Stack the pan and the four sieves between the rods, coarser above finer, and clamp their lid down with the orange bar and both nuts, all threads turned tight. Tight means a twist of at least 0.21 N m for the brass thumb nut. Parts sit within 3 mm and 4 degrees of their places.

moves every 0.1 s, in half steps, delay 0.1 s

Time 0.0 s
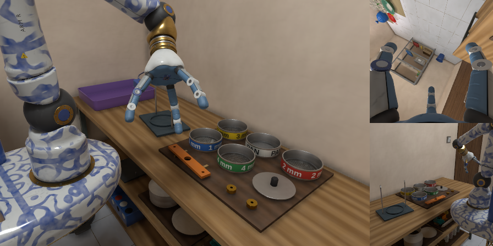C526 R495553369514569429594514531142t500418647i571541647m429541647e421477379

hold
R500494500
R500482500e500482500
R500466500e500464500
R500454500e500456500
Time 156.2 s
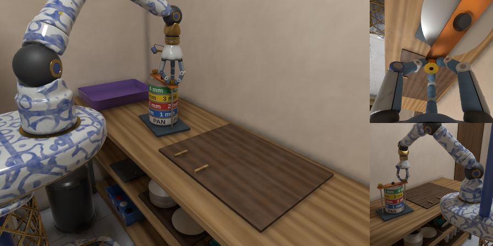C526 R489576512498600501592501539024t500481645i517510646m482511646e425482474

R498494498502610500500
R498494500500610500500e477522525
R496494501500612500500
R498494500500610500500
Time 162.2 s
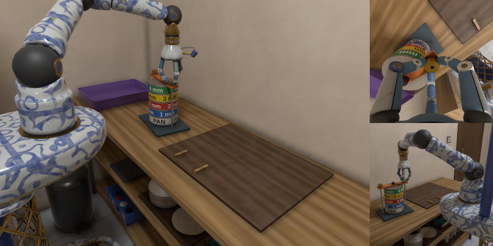C526 R489576512498600501434500425027t500479645i521511647m482510646e413499488

Rt500497500i502502500m497502500
Rt500497499i502502499
Ri501501499
R500500498500498500500t500498500m497502500
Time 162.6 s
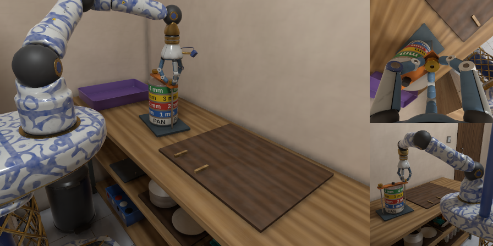C526 R489576512498600501432499427033t500476645i523513646m479512646e413500489

R500500498500466500500t500498501i500500501
R500500500500422500500t500498502i501501501m498501501
R502500500500398500500
R502500498500392500500t500499501e511476483
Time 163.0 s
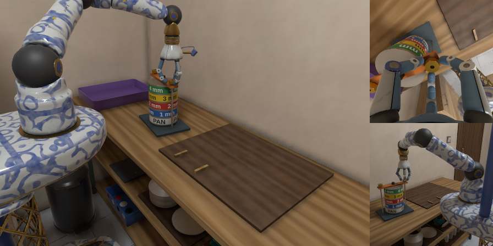C526 R489576512498600501464500407037t500474646i524513647m477513646e414497487

R500498498500390500500t500499500m499500500
R500498500500390498500
R502500498500390500500
R500500498498390500500e515480483
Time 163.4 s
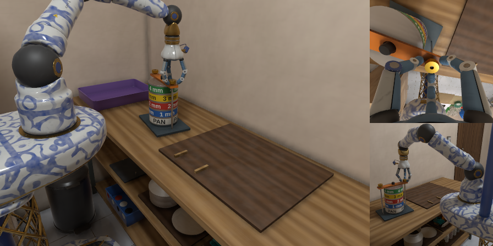C526 R489576512499600501544502410039t500473647i524514647m476513647e417491483

R502500500500390500500
R500500500500392500500
R502500498500390500500
R500498498500390500500e516482480
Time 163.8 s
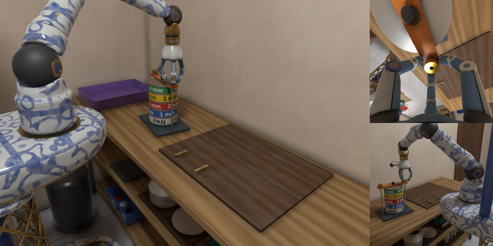C526 R489576512498600501596502472039t500473647i524514647m476513647e421486478

R500498500500390500500
R500500500500390500500
R502500498500390500500
R502500498500392500500
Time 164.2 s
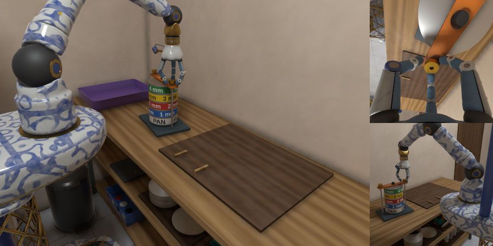C526 R489576512498600501585501552039t500473647i524514647m476513647e425482474

R500500500500392500500e517490484
R500500500500390500500t500501500i499499500m501500500
R500500500500390500500t500505500i495497500m505498500
R500500498500392500500
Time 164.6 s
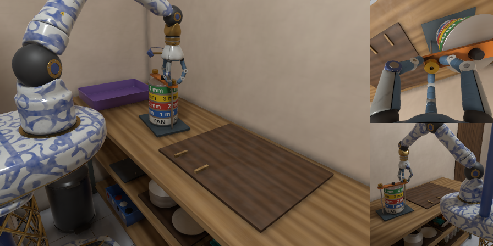C526 R489576512498600501520499598038t500473647i524513647m476513647e430480469

R500500498500424500500t500505500i495498500m505498500
R500500500500468500500t500505500i495497500m505497500
Rt500502499i496498498m504498498
Rt500507496i489493494m512494494
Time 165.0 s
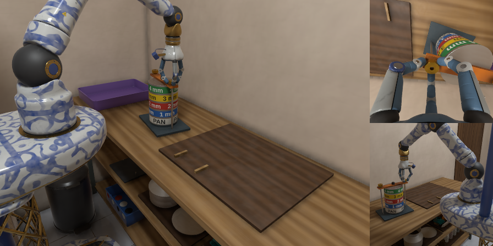C526 R489576511498600501475498597028t500479647i519511647m480511647e433478466

Rt500513493i482489489m519490489
R500500498500532500500t500514493i480488488m521489488
R498498498500576500500t500514493i479488488e479506517
R498498498500604500500t500514493i478488487m521489488
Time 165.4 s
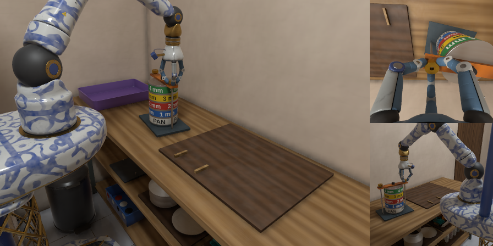C526 R489576511498600501492499600024t500481645i518510646m482510646e433478466

R498496498500610500500t500515493i477488486m522488487
R498496498500610500500
R498496500500610500500
R498496500500610500500e476516523
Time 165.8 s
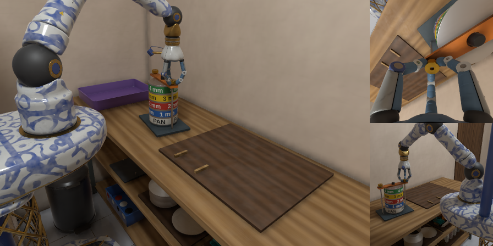C526 R489577511498600501567500574024t500481645i518510646m482510646e428481471

R498496500500610500500
R498496500500610500500
R498496500500610500500
R498496502500610500500e479520525
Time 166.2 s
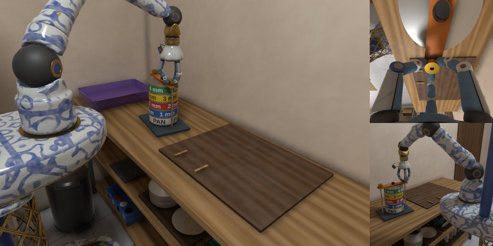C526 R489577512498600501600502500024t500481645i518510646m482510646e423484476

R500496502500610500500
R500494502500608500500
R500494500502608500500e480524521
R500494500502610498500
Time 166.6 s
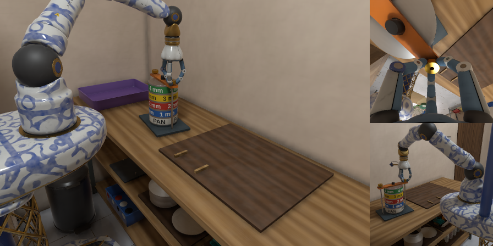C526 R489577512498600501568502427024t500481645i518510646m482510646e420489481

R498494500500610498500
R500494500500610500500i476489486
R500494500500610500500t500513494i478490488m519489489
R500494500500610500500t500506497i489495495m509495496e488528519
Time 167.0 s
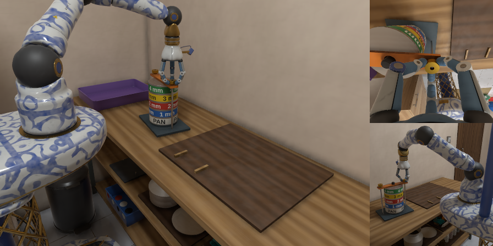C526 R489577512498600501492501400024t500481645i518510646m482510646e416494485

R500494500502608500500t500500499i500500501m500501500
R500494500502576500500t500499500i501501500m499501500
R500496498500532500500t500498500m498501500
Rt500498500i501501499m498501500
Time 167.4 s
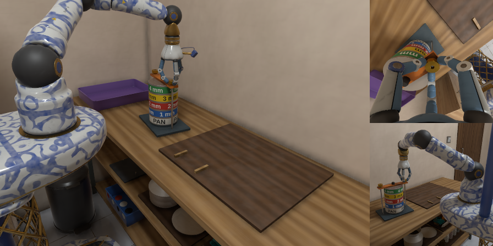C526 R490576512499600501433500425028t500479645i521511647m482511646e414499488

Rt500497500i502502499m497502500
Rm497501500
hold
R500500500500466500500t500498500i501501500m498501500
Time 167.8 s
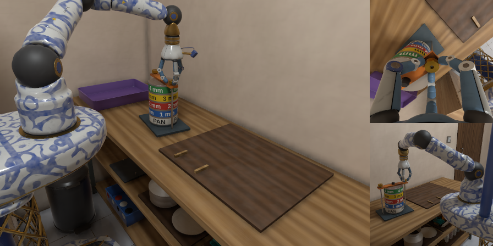C526 R489576512499600501433500426033t500476646i523512646m479512646e413499488

R500500500500418500500t500498500e506484491
R500500498500392500500t500497501i501501501
R502500498498386500500m499501501
R502498500498384500500
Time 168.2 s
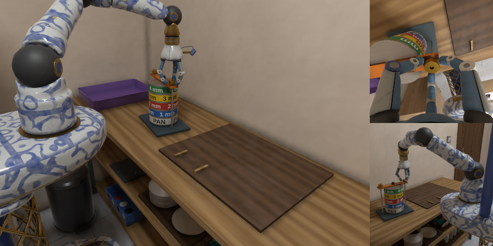C526 R489577512498600501487501401037t500474646i524513646m477513646e415496486

R500498500500384500500e514474481
R500500498500386500500
R500500498500384500500
R502500500500384500500
